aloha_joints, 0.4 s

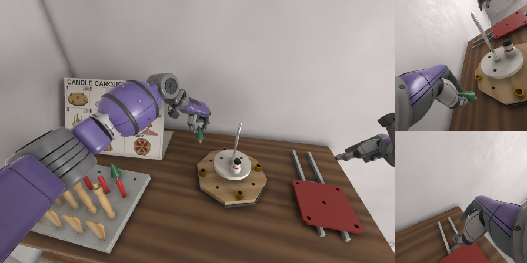R joints 131 72 -117 108 -139 47 -59, 598 -338 973, 44 38 -81, 66 -75 0, 22, tips 15 21 125, 15 73 126, 6 43 74, -10 40 66. L joints 97 22 -56 58 74 -62 -37, 694 91 940, 17 4 -98, -52 85 -5, 4, tips 15 -34 124, 15 -62 125, 6 -45 64, -10 -43 55. Torso joints 418. Base. Head 9 36. Camera 177 14 1314, 80 12 -59, 15 -99 0
[1.690, 0.384, -0.981, 1.009, 1.294, -1.077, -0.637, 0.04, 0.015, -0.034, 0.124, 0.015, -0.062, 0.125, 0.006, -0.045, 0.064, -0.010, -0.043, 0.055, 2.284, 1.250, -2.046, 1.883, -2.420, 0.829, -1.025, 0.23, 0.015, 0.021, 0.125, 0.015, 0.073, 0.126, 0.006, 0.043, 0.074, -0.010, 0.040, 0.066, 0.418, 0.000, 0.000, 0.000, 0.155, 0.633]

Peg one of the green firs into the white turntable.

[1.758, 0.270, -1.151, 1.088, 0.825, -1.100, 0.074, 0.00, 0.016, -0.043, 0.122, 0.016, -0.055, 0.123, 0.006, -0.045, 0.063, -0.010, -0.043, 0.056, 2.283, 1.250, -2.047, 1.880, -2.418, 0.825, -1.026, 0.23, 0.015, 0.021, 0.125, 0.015, 0.073, 0.125, 0.006, 0.043, 0.074, -0.010, 0.040, 0.066, 0.418, 0.000, 0.000, 0.000, 0.155, 0.633]
